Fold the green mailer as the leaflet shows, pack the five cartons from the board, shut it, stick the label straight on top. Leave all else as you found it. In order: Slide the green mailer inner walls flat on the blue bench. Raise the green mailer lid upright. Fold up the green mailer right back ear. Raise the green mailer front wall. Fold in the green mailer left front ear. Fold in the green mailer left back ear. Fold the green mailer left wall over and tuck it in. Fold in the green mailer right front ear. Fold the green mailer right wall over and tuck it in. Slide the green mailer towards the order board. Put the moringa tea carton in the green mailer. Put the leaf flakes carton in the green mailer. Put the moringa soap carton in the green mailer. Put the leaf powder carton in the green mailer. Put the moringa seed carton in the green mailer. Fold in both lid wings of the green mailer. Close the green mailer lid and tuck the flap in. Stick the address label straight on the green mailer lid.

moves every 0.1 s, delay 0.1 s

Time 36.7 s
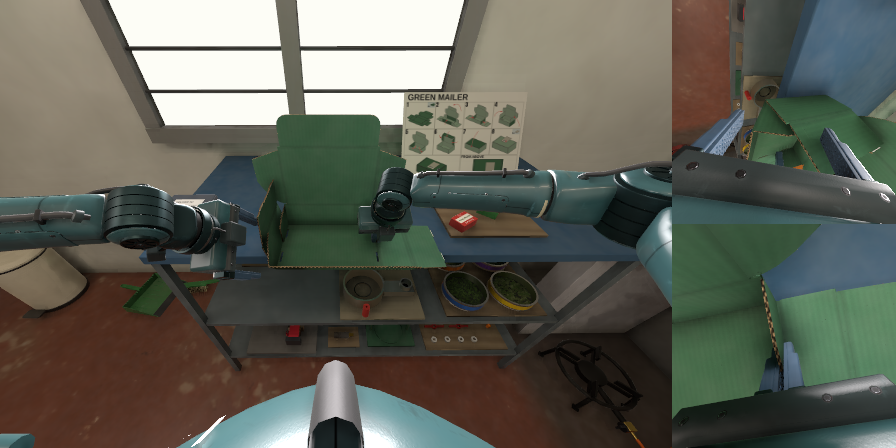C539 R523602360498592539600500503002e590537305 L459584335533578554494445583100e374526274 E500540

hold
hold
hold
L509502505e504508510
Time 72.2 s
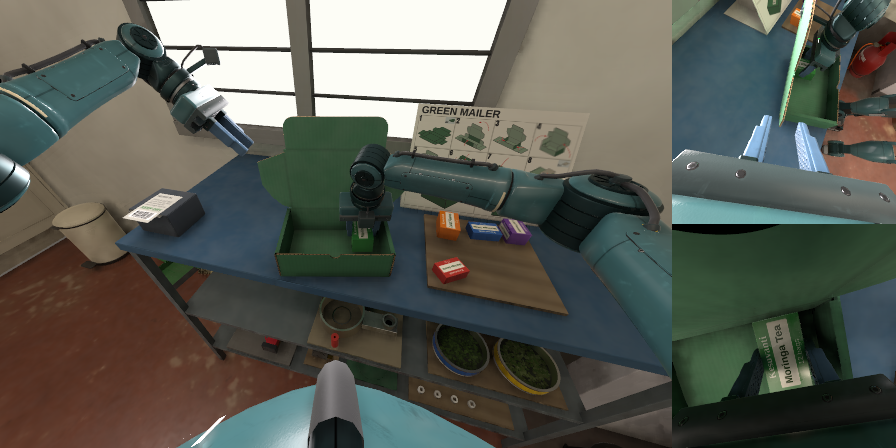C539 R513597360500597526600500499050e579543309 L451547373564576500499500400032e403524302 E500540

hold
hold
R500500500500500500515
R500500500500500500512
hold
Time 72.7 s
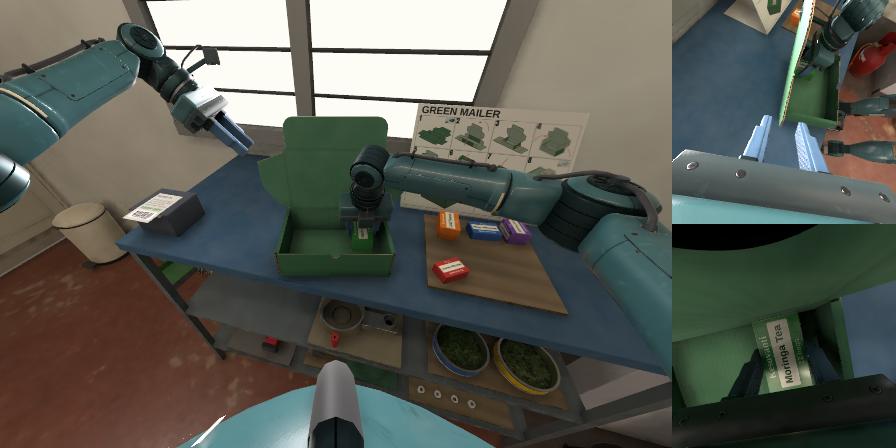C539 R513597360500597526600500499054e579543309 L451547373564576500499500400032e403524302 E500540

hold
R500499500
R500496500
R500488499e501491500
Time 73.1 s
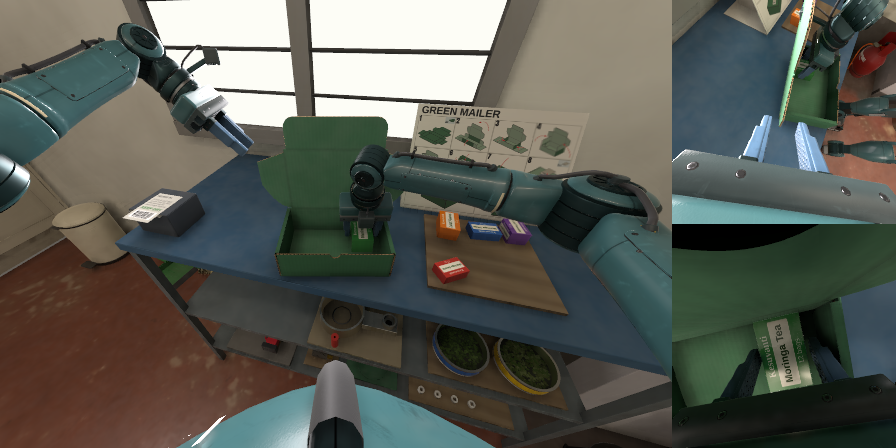C539 R513597360500597526600500499062e579543309 L451547373564576500499500400032e403524302 E500540

R504467496e506481499
R511449492500501500500e511473496
R532455489
R552474487499502500500
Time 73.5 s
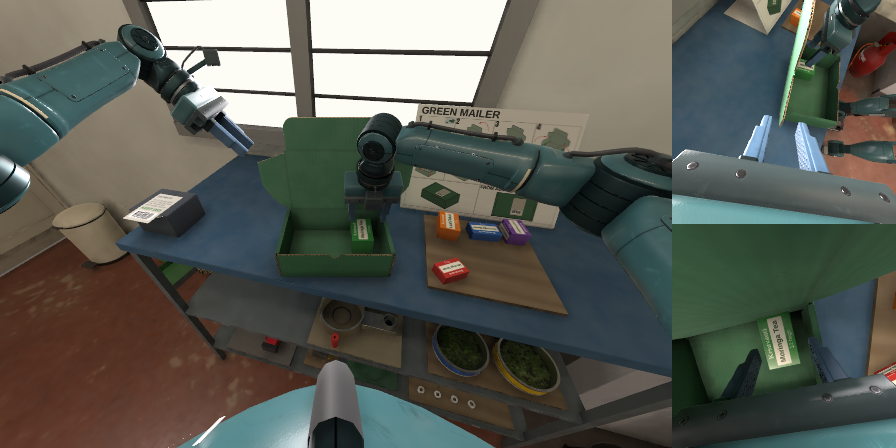C539 R517581358500596527600500498062e582535309 L451547373564576500499500400032e403524302 E500540

R565486488499503501500
R567493492499504500500
R567498502499508500500e540500470
R565502513499512500500
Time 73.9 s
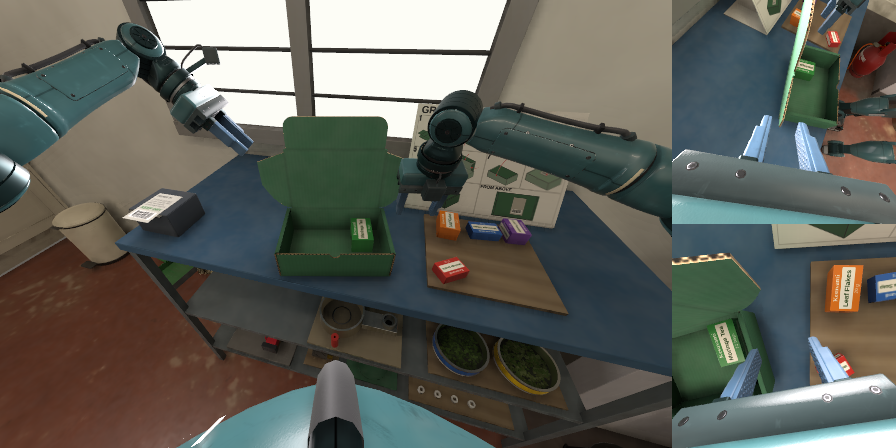C539 R545575354501596526600501493062e602534297 L451547373564576500499500400032e403524302 E500540

R564505523500515499500
R557506526500515499500
R536503518500510499500
hold
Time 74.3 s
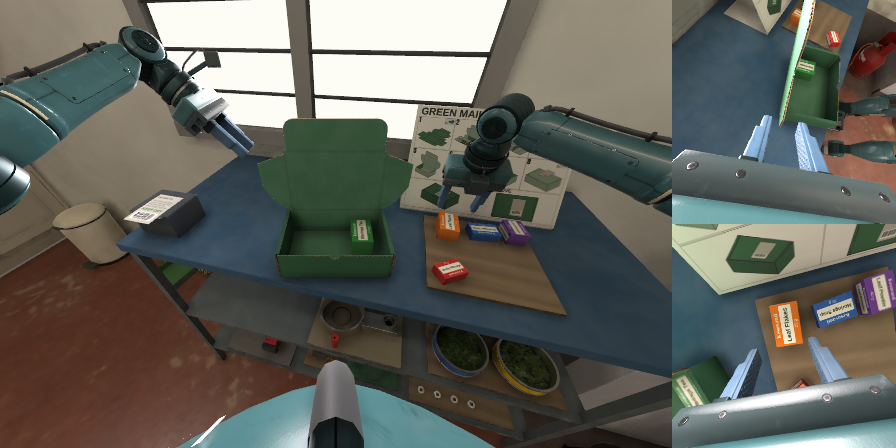C539 R571578364507597525596501472062e611536290 L451548373564577500499500400032e402525302 E500540

hold
hold
R500500500
hold
hold
R499500500
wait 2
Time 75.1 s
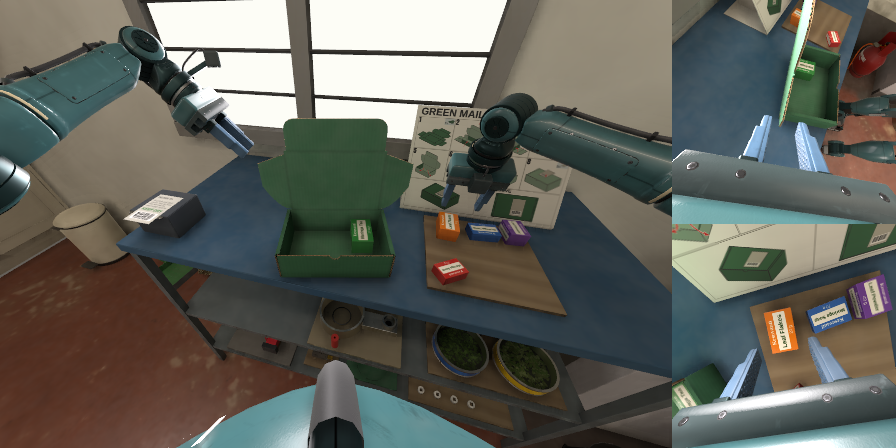C539 R571578364508597525596500471062e611536290 L451548373564576500499500400032e402525302 E500540

hold
R500523506500502500506
R500544511500503500500e496514506
R500542510
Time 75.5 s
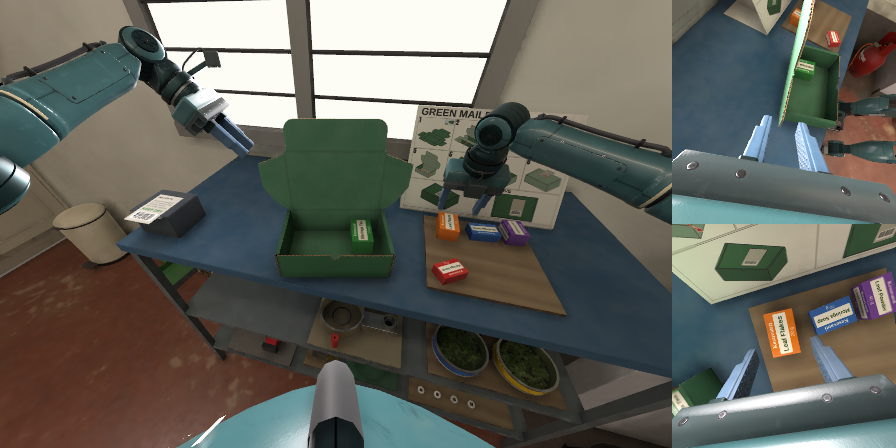C539 R571585366508597525595500469068e610537291 L451548373564576500499500400032e402525302 E500540

R501525507
R502519505
R502518504
R501511503
